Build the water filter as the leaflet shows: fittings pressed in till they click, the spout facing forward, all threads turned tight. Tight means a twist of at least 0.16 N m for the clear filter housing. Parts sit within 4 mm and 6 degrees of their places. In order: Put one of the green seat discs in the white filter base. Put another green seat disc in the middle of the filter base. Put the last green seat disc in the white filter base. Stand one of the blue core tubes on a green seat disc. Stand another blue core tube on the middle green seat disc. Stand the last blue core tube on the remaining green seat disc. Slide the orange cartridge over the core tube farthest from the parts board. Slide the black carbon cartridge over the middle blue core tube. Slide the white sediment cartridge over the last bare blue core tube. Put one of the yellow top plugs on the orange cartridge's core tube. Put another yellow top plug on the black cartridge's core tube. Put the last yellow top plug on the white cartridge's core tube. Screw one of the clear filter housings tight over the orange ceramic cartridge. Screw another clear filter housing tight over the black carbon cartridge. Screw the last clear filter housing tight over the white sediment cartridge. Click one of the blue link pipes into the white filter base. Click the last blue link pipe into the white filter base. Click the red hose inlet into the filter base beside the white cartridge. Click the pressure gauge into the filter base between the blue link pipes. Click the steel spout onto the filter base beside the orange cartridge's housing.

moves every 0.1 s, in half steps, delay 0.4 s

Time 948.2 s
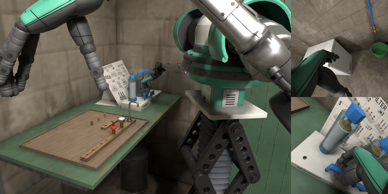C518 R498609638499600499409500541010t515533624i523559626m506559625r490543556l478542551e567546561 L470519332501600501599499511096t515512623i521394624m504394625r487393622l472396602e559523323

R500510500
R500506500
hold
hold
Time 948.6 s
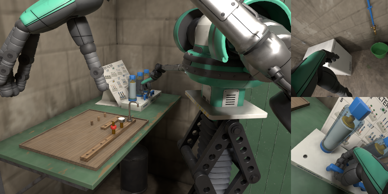C518 R498612638499600499409500541010t515533624i523559626m506559625r490543556l478542551e566547561 L470519332501600501599499511096t515512623i521394624m504394625r487393622l472396602e559523323

hold
R500508500t504531486i498482492m499486493
R501512503t505533484m499485492
R501518503t505534484i497482492
R500522500
R500526500498500499500
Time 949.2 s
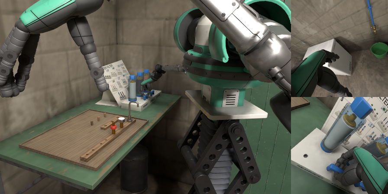C518 R498612638499600499409500541010t515533624i523558625m506559625r490543556l478542551e566547561 L471519332501600501599499511096t515512623i521394624m504394625r487393622l472396602e559523323

R502530501
hold
R502526501
R502516501
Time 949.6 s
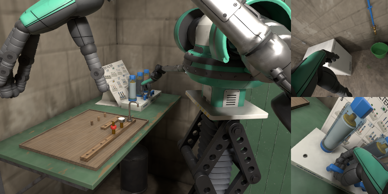C518 R498613638499600500409499541010t515533624i525557625m505558624r490543556l478542551e564547561 L471519331500600501599499511096t515512623i521394624m504394625r487393622l472396602e559523323

R502506501
R502500501
R500496500
R500494500
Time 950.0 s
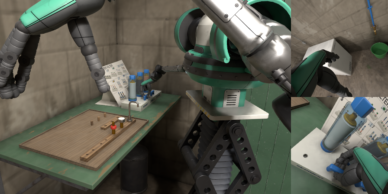C518 R498613638499600499409499541010t515532624i525556625m505557623r490543556l478542551e564547561 L471519331500600501599499511096t515512623i521394624m504394625r487393622l472396602e559523323

hold
hold
R499498502t502519494i497491497m500492497
Rt500499500i500499500m500499500
